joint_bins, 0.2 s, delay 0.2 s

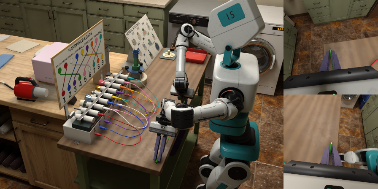R joints 119 0 -125 115 -64 83 11, 295 -143 17, -6 -57 -82, -99 10 1, 11. L joints 117 52 -132 131 -104 97 -20, 351 369 18, 6 57 -82, 99 -11 0, 11. Torso joints 358. Base. Camera 140 1474 1119, 21 -81 -55, -97 -25 0

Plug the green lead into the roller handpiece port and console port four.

141 132 137 129 133 136 116 0 140 130 136 128 138 135 114 0 128 128 128 128
